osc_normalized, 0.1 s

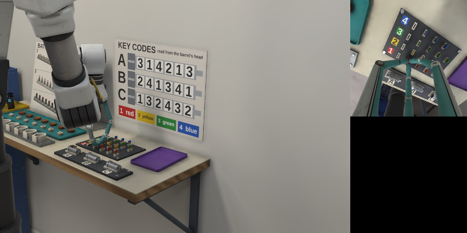R 460 104 28, 0 0 -100, -8 -100 0, 5, tips 0 -9 200, 8 4 200, -8 5 200. Camera -488 -880 524, 79 55 -28, 58 -82 3

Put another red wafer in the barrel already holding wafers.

[0.000, 0.000, 0.000, 0.000, 0.000, 0.000, 1.00, 0.000, -0.007, 0.001, 0.006, 0.003, 0.001, 0.006, -0.004, 0.000]
